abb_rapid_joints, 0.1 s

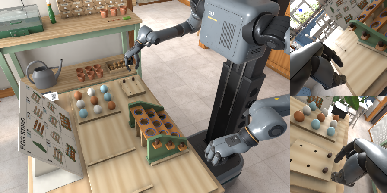R joints -31 41 4 133 28 -62 36, 404 -372 108, 0 16 -99, 97 -25 -4, 13, tips 16 26 123, 25 67 125, 6 43 75, -13 41 67. L joints -41 73 13 130 60 -33 7, 431 389 155, 13 -4 -99, -94 32 -13, 10, tips 17 -27 123, 25 -64 125, 6 -44 75, -13 -40 66. Torso joints 739. Base. Camera 840 681 812, -34 -69 -63, -89 45 -2
T_ROB_R: MoveAbsJ [-30.9,41.0,3.9,132.5,27.6,-61.8,35.8], vmax, fine, tool0;
T_ROB_R: g_MoveTo 12.5;
T_ROB_R: Set_thumb [16.4,26.0,123.2];
T_ROB_R: Set_index [25.3,66.6,125.0];
T_ROB_R: Set_middle [5.6,43.4,74.5];
T_ROB_R: Set_ring [-13.1,40.5,66.7];
T_ROB_L: MoveAbsJ [-40.7,72.6,13.3,130.0,59.7,-32.8,7.2], vmax, fine, tool0;
T_ROB_L: g_MoveTo 10.1;
T_ROB_L: Set_thumb [17.4,-27.4,123.4];
T_ROB_L: Set_index [25.1,-64.4,124.7];
T_ROB_L: Set_middle [5.6,-43.6,74.8];
T_ROB_L: Set_ring [-13.1,-40.0,66.5];
Set_torso [739.1];
Set_base [0.0,0.0,0.0];

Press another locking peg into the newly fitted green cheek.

T_ROB_R: MoveAbsJ [-31.1,40.3,2.9,130.6,26.7,-59.9,35.1], vmax, fine, tool0;
T_ROB_R: g_MoveTo 13.0;
T_ROB_R: Set_thumb [15.7,25.5,123.2];
T_ROB_R: Set_index [25.7,67.3,125.0];
T_ROB_R: Set_middle [5.6,43.6,73.8];
T_ROB_R: Set_ring [-13.2,40.5,66.8];
T_ROB_L: MoveAbsJ [-40.6,72.6,13.2,129.9,59.7,-32.8,7.3], vmax, fine, tool0;
T_ROB_L: g_MoveTo 9.8;
T_ROB_L: Set_thumb [17.6,-27.1,123.4];
T_ROB_L: Set_index [24.8,-65.0,124.7];
T_ROB_L: Set_middle [5.6,-43.6,74.9];
T_ROB_L: Set_ring [-13.2,-40.0,66.6];
